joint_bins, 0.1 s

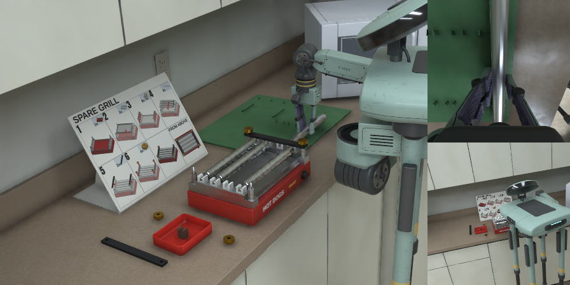R joints 115 105 -74 107 -71 100 -80, 461 -383 53, 0 0 -100, -97 24 0, 24. Torso joints 616. Base. Camera 32 1466 894, 35 -84 -42, -93 -35 -7

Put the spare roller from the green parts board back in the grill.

127 131 131 123 132 132 127 0 128 128 128 128
